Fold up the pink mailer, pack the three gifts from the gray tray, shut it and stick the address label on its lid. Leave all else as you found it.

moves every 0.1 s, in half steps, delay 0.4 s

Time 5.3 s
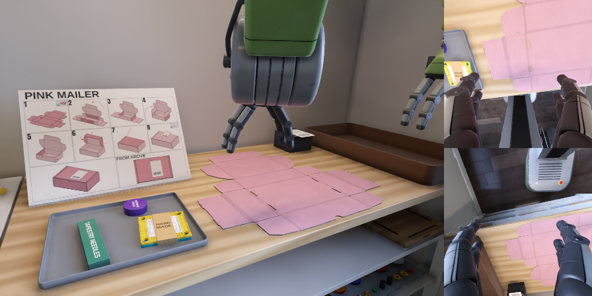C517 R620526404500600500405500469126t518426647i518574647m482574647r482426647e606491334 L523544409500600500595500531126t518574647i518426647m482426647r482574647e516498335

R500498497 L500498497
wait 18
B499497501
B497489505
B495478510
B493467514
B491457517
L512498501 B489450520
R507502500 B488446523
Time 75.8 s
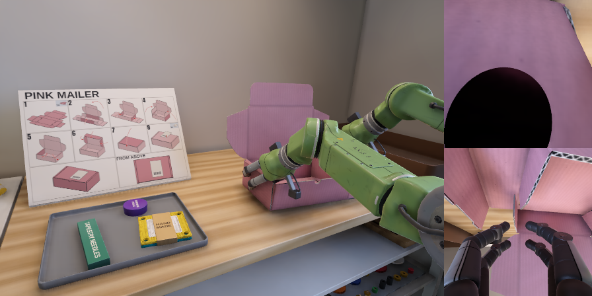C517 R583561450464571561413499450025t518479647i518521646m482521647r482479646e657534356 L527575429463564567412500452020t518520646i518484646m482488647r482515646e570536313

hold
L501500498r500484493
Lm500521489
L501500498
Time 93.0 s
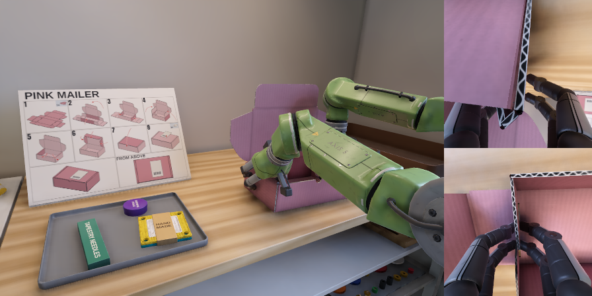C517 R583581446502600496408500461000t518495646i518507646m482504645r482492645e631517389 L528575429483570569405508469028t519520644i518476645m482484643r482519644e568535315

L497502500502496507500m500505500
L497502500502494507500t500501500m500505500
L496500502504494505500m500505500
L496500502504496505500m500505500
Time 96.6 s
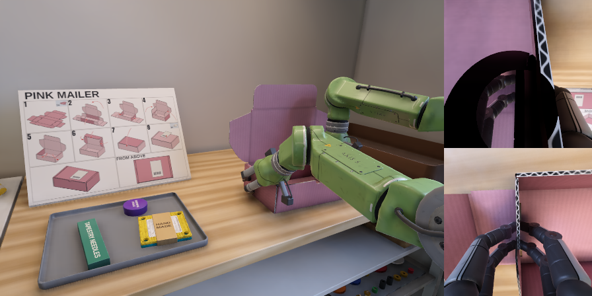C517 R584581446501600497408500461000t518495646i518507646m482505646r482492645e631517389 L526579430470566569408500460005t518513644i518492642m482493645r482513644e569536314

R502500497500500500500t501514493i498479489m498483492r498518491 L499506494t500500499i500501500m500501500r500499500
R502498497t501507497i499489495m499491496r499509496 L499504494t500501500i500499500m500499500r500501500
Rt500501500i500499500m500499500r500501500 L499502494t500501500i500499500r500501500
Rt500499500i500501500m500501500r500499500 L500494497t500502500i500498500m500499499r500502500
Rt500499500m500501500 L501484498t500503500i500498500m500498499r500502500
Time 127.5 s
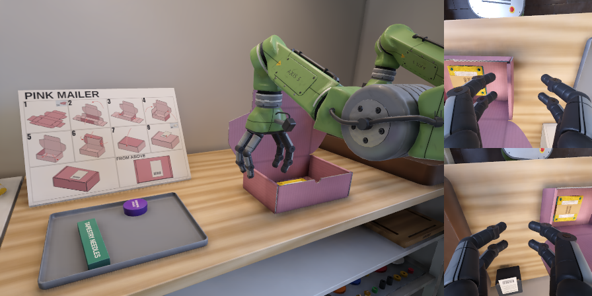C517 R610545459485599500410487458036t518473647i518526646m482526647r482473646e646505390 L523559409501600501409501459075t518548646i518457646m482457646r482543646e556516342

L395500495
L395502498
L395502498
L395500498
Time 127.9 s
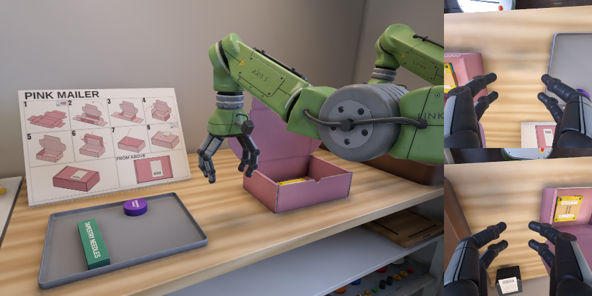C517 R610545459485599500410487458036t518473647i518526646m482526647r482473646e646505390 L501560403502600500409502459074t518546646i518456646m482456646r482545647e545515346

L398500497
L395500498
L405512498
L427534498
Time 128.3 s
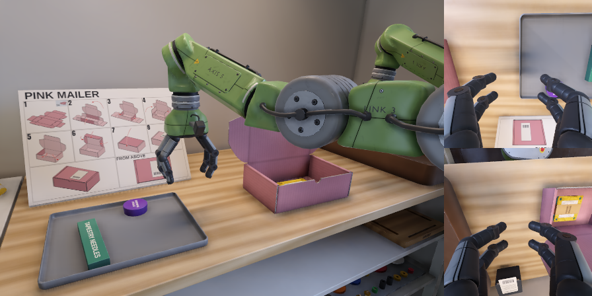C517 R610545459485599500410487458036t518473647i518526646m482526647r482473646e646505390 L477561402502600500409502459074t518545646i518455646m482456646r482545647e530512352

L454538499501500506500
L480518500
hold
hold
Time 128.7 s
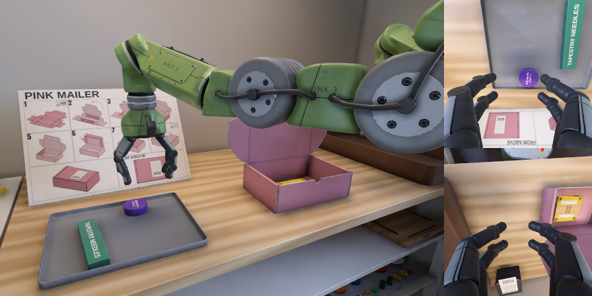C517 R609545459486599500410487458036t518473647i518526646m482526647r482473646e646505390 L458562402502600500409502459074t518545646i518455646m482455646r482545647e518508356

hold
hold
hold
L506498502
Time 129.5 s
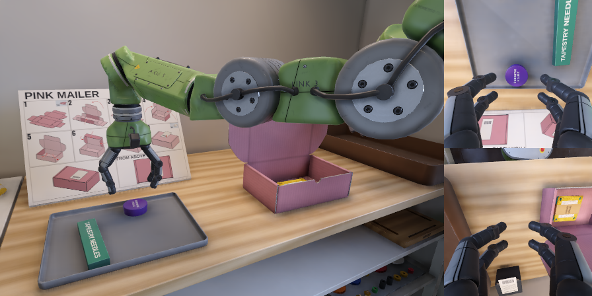C517 R609545459486599500410487458036t518473647i518526646m482526647r482473646e646505390 L451567402500600500409500459074t518545646i518455646m482455646r482545647e514509357

L504542501
L503550500
L503550500
L503540500
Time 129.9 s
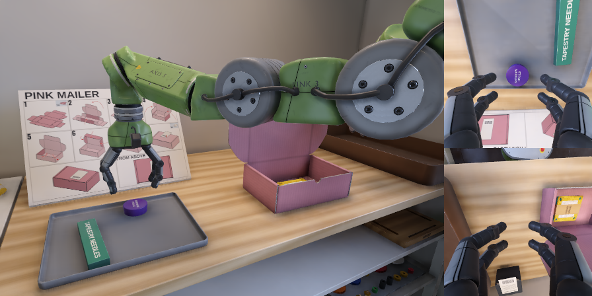C517 R609545459486599500410487458036t518473647i518526646m482526647r482473646e646505390 L452569402500600500409500459074t518545646i518455646m482455646r482545647e515508357

L504530498
L504514498
L504504498
hold
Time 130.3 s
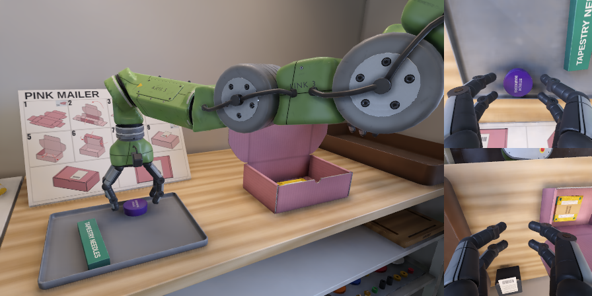C517 R609545459486599500410487458036t518473647i518526646m482526647r482473646e646505390 L452580402500600500409500459074t518545646i518455646m482455646r482545647e515511357

Lt500497500i500503500m500503500r500497500
Lt500491500i500509500m500509500r500491500
Lt500488500i500512500m500512500r500488500
Lt500488500i500512500m500512500r500488500
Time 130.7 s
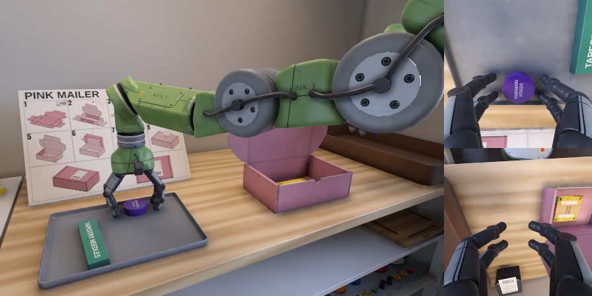C517 R610545459486599500410487458036t518473647i518526646m482526647r482473646e646505390 L452582402500600500409500459074t518545646i518456646m482455646r482545646e515512357

Lt500488500i500512500m500512500r500488500
Lt500490500i500512500m500511500r500488500
Lt500496499i500506499m500506499r500494499
L501500498t500491497i500514496m500514496r500488496
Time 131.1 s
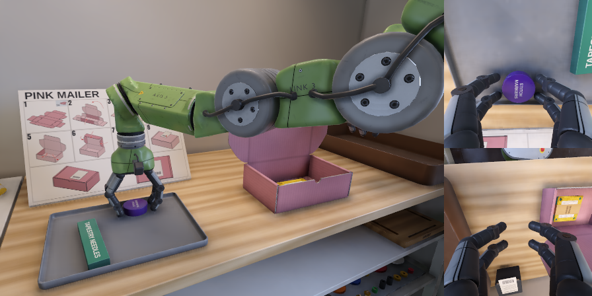C517 R609545459486599500410487458036t518473647i518526646m482526647r482473646e646505390 L452582402500600500409500459052t518533647i518466646m482466647r482534647e515512357

Lt500484494i500523492m500523492r500479492
Lt500483494i500524492m500524492r500478492
L501496498r500479493
L501484498
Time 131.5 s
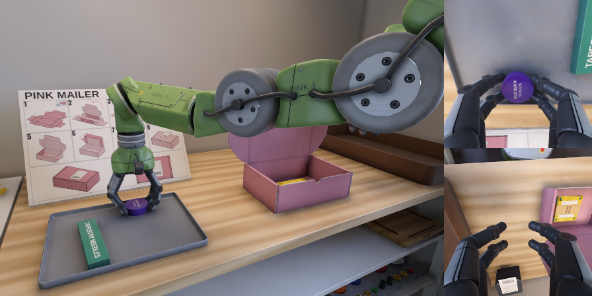C517 R610545459486599500410487458036t518473647i518526646m482526647r482473646e646505390 L452582402500600500409500459041t518528647i518471647m482471647r482528647e515512357

L503466500
L504438498
L504422498
L502446497
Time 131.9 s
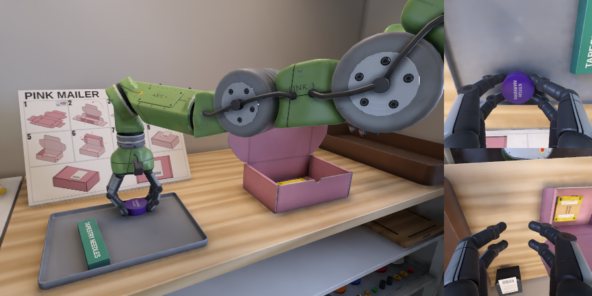C517 R609545459486599500410487458036t518473647i518526646m482526647r482473646e646505390 L452582402500600500409500459039t519527646i518472646m482473646r482527646e515512357

L501480498
hold
hold
L503496500
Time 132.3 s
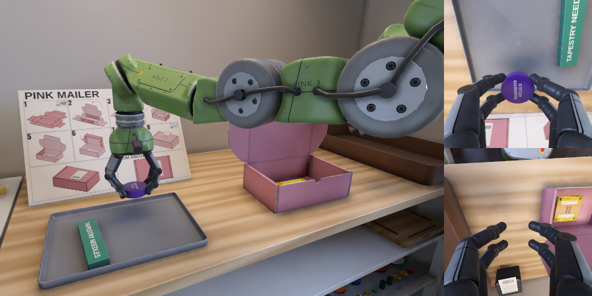C517 R610545459486599500410487458036t518473647i518526646m482526647r482473646e646505390 L452569402499600501409500459039t519527646i518472646m482473646r482527646e515508357

hold
L518482499500492500500
L543458499500480500500
L570454499500468500500
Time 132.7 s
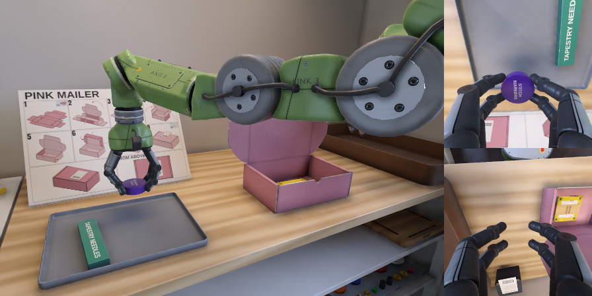C517 R609545459486599500410487458036t518473647i518526646m482526647r482473646e646505390 L452569402500600500409500459039t519527646i518472646m482473646r482527646e515508357

L597472499498456499500
L612488500500446497500
L615494502500446497500
L613496501500446497500
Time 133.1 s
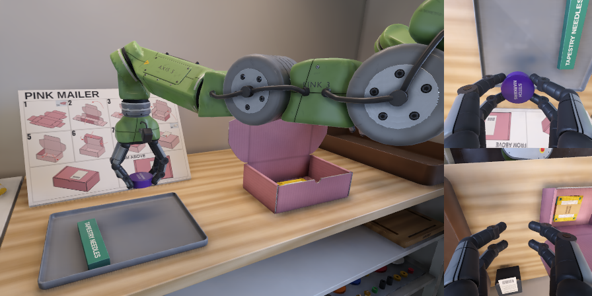C517 R609545459486599500410487458036t518473647i518526646m482526647r482473646e646505390 L457563403499600501414500450039t519527646i518472646m482473646r482527646e518507356

L613496501500446497500
L613494501500446497500e562508473
L614494504500444497500
L613496508498444496500
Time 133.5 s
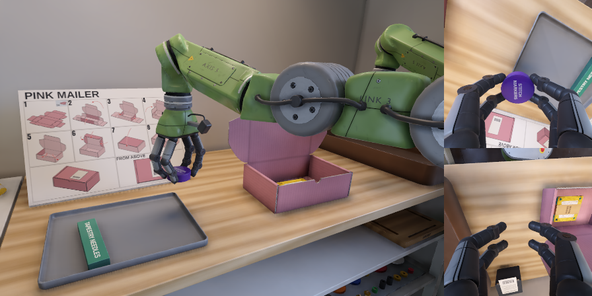C517 R610545459486599500410487458036t518473647i518526646m482526647r482473646e646505390 L481561403499600501439500421039t519527646i518472646m482473646r482527646e534510351

L610496519498446496500
L608500529500446497500
L604500537500446497500
L601500542500446497500
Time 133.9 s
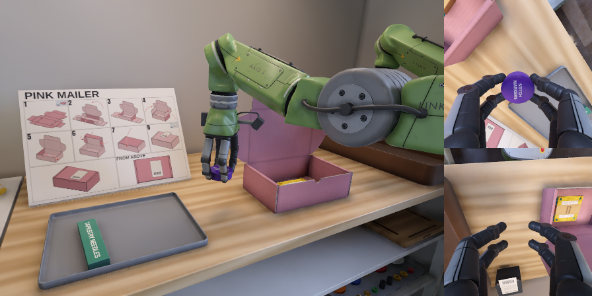C517 R610545459486599500410487458036t518473647i518526646m482526647r482473646e646505390 L508559405499600500481500402039t519527646i518472646m482473646r482527646e552510342

L601500549501446498500
L573514553501458498500
L525538561501476498500
L495568551
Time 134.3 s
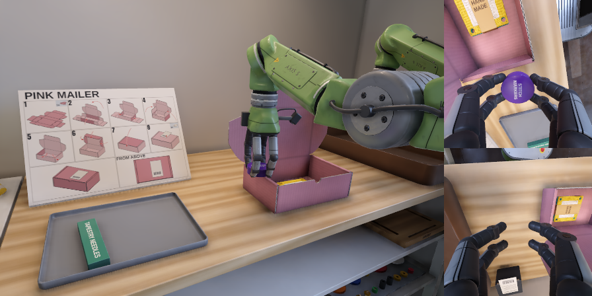C517 R610545459486599500410487458036t518473647i518526646m482526647r482473646e646505390 L530559413499600500522500402039t519527646i518472646m482473646r482527646e559511343

L494594525
L498590503
L500560497503500500500
L501528496
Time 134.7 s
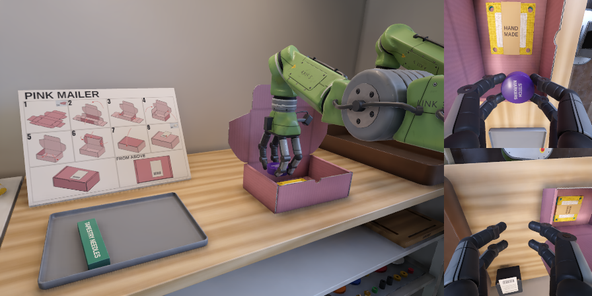C517 R610545459485599500410487458036t518473647i518526646m482526647r482473646e646505390 L538568425500600499541499409039t519527646i518472646m482473646r482527646e559513352

L500510497i501523493m501522493r501480494
Li501523493m501522493r501480494
Li501523492m501522492r501480494
L501498498i501523492m501522492r501480494
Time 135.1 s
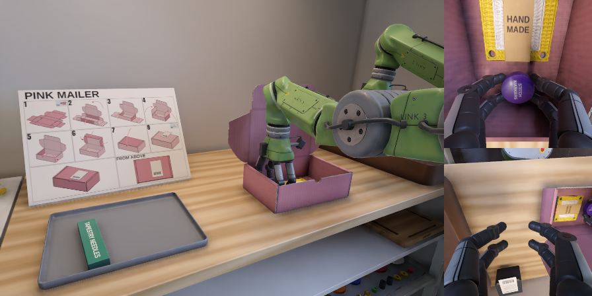C517 R610545459486599500410487458036t518473647i518526646m482526647r482473646e646505390 L538581426500600499541499409039t519527646i518472646m482473646r482527646e559518352

Lt500492498i501512497m501512497r501489498
Lt500499500i500500501m500500501r500499500
Lt500501500i500499500m500499500r500501500
Lt500501500i500499500m500499500r500501500
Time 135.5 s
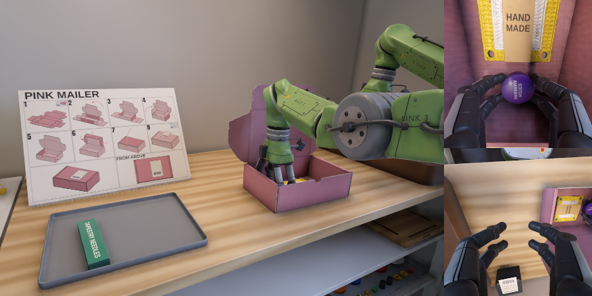C517 R610545459486599500410487458036t518473647i518526646m482526647r482473646e646505390 L538582426500600500541500409039t519527646i518472646m482473646r482527646e559519352

Lt500502500i500499500m500499500r500502500
Lt500502500i500498500m500498500r500502500
Lt500503500i500496500m500496500r500503500
Li500497500
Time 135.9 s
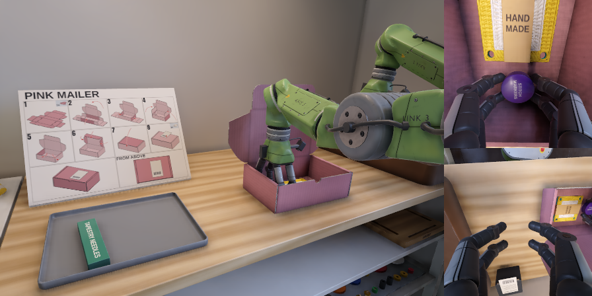C517 R610545459486599500410487458036t518473647i518526646m482526647r482473646e646505390 L538582426500600500541500409043t519528646i518470646m482471646r482529646e559519352

Li500499500r500502500
Lt499502500r500502500
L501488498
L501470498
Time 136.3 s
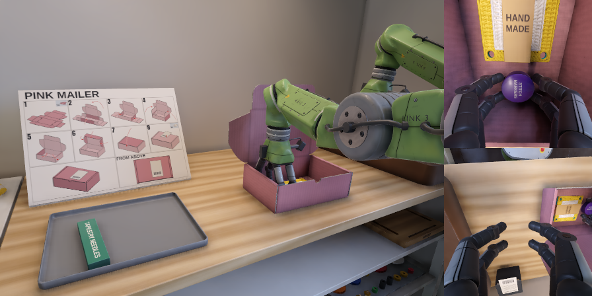C517 R610545459486599500410487458036t518473647i518526646m482526647r482473646e646505390 L538582426500600500541500409048t519531646i518467646m482468646r482531646e559519352

L500444497i500499500
L500416497
L506408482500506500500e502474494
L514424453500518500500
L493452438498528499500t500502500i500498500m500498500r500502500
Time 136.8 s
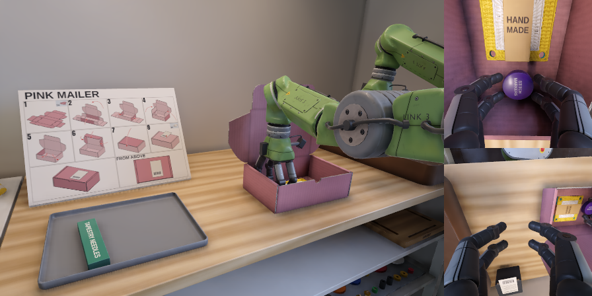C517 R610545459486599500410487458036t518473647i518526646m482526647r482473646e646505390 L538579426500600500541500409051t518533646i518467646m482467646r482533646e559518351

L450478439498534499500
L417496447498536499500
L404502452497538500500
L401502455499538502500
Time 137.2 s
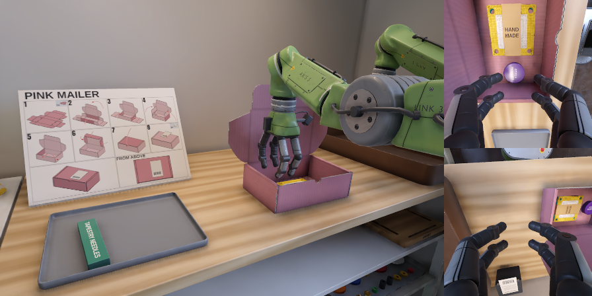C517 R610545459486599500410487458036t518473647i518526646m482526647r482473646e646505390 L539562422500600501536501407052t518534646i518466646m482467646r482533646e560513347

L403500456499536502500
L404500452499536502500
L407500452499534502500
L404500452500534503500
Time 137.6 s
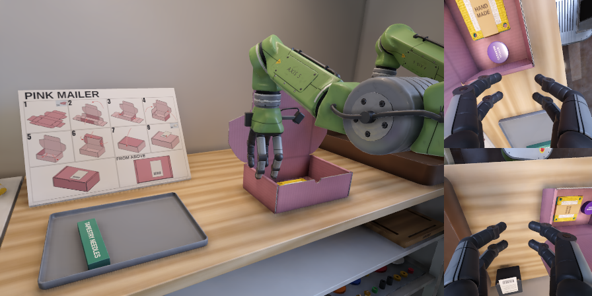C517 R610545459485599500410487458036t518473647i518526646m482526647r482473646e646505390 L522559409501600501506501400055t518535646i518465646m482465646r482535646e556514341

L405500453500536503500
L405500453499536502500
L405502453499536502500
L407502452500536503500
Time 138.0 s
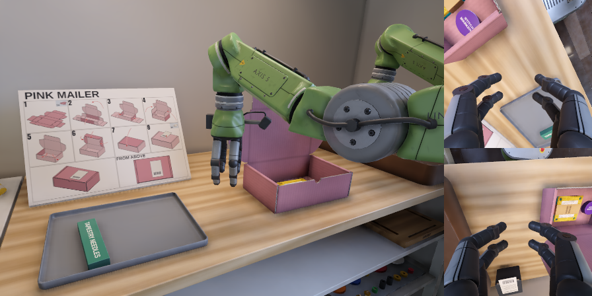C517 R610545459485599500410487458036t518473647i518526646m482526647r482473646e646505390 L501560398501600500479501402055t518535646i518464646m482465646r482535646e548516341

L407500452500536503500
L405500453500536503500
L405500453500534503500
L405500453500534503500
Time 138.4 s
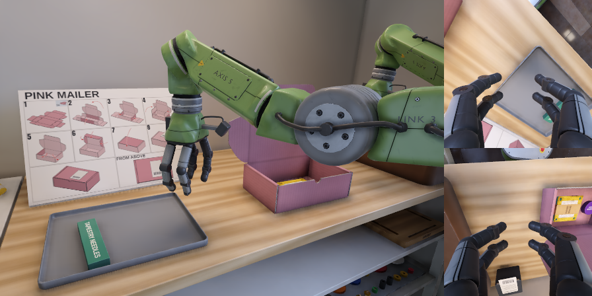C517 R610545459485599500410487458036t518473647i518526646m482526647r482473646e646505390 L482560389502600500456501410055t518535646i518464646m482465646r482535646e540517342

L407500454499536504500
L416512459499532504500
L432534465500526503500
L458536477502516504500
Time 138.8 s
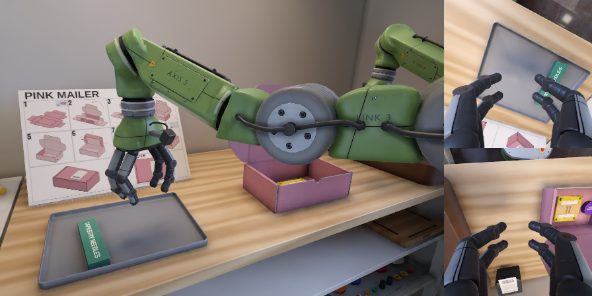C517 R609545459485599500410487458036t518473647i518526646m482526647r482473646e646505390 L459561377502600500431501427055t518535646i518464646m482465646r482535646e523516342

L484518491501508506500
L500502497499502504500
hold
hold
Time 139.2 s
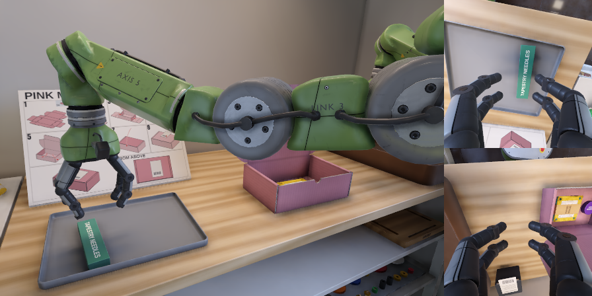C517 R609545459486599500410487458036t518473647i518526646m482526647r482473646e646505390 L443565370502600500418502443055t518535646i518464646m482465646r482535646e513515341

hold
L502522501e500496500
L500542503
L502550501
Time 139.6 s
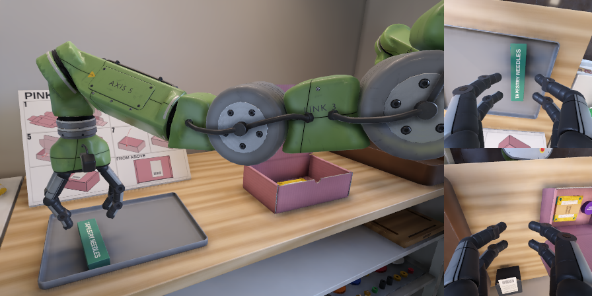C517 R610545459486599500410487458036t518473647i518526646m482526647r482473646e646505390 L441567368500600500416500446055t518535646i518464646m482465646r482535646e512516341

L502550501
L503542500
L503530500
L501514498
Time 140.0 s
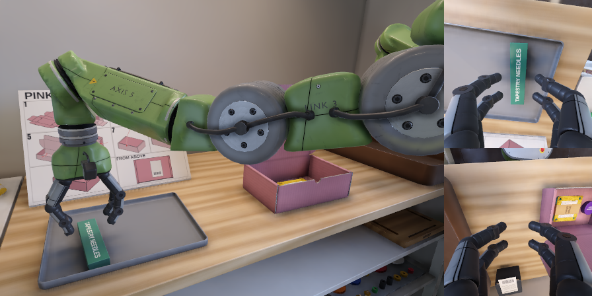C517 R609545459486599500410487458036t518473647i518526646m482526647r482473646e646505390 L441574369500600500416500446055t518535646i518464646m482465646r482535646e512517341

L501502498
hold
Lt500498500i500503500m500502500r500498500
Lt500492500i500508500m500508500r500492500
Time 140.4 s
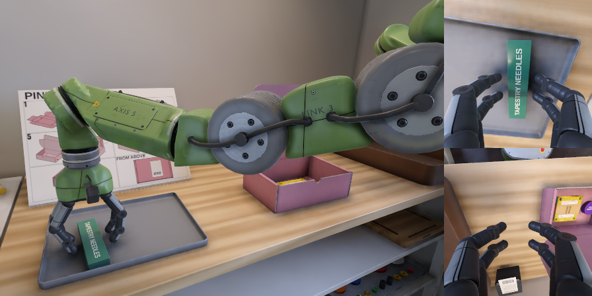C517 R609545459486599500410487458036t518473647i518526646m482526647r482473646e646505390 L441582369500600500416500446055t518535646i518464646m482465646r482535646e513519341

Lt500488500i500512500m500512500r500489500
Lt500489500i500512500m500512500r500489500
Lt500490500i500511500m500511500r500490500
Lt500496500i500504500m500504500r500496500
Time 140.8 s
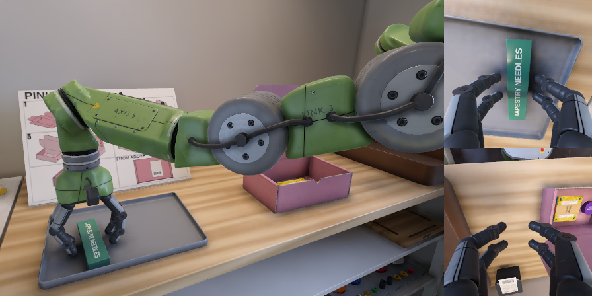C517 R610545459486599500410487458036t518473647i518526646m482526647r482473646e646505390 L441582369500600500416500446051t518533646i518466646m482466646r482533646e513519341

Lt500497499i500505499m500505499r500496499
Lt500491496i500514495m500515495r500487495
L504502498t500484494i500523491m500524491r500478491
Lt500483494i500524491m500525491r500476491
